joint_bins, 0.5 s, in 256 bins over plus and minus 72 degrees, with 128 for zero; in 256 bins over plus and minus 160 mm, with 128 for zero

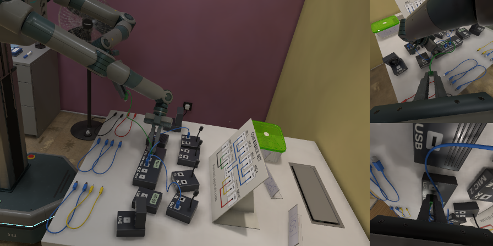R joints 65 -5 -113 18 -109 83 -48, 711 -235 60, -8 -60 -80, 99 -12 -1, 11. L joints 68 21 -100 123 26 -78 79, 538 -46 230, 53 -31 -79, -50 -87 0, 15. Torso joints 821. Base. Camera 755 -1450 949, 6 86 -51, 99 2 15

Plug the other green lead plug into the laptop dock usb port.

125 125 135 120 121 127 124 0 128 128 128 128 128 128 128 0 129 128 128 128
